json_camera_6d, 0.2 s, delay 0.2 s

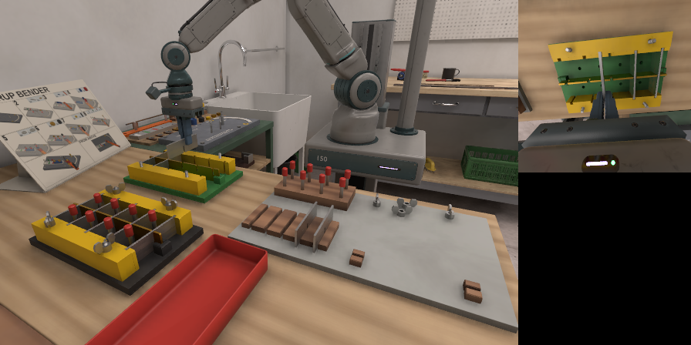R -207 -93 842, 3 92 40, -88 -17 45, 3. Base. Camera 371, -3 -92 -40
{"arm": {"position": [-0.207, -0.093, 0.842], "rotation": [-0.475, 0.367, -0.800, -0.880, -0.167, 0.445], "gripper": 0.003}, "base": [0.000, 0.000, 0.000]}

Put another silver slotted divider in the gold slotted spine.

{"arm": {"position": [-0.220, -0.073, 0.864], "rotation": [-0.468, 0.369, -0.804, -0.884, -0.165, 0.438], "gripper": 0.000}, "base": [0.000, 0.000, 0.000]}
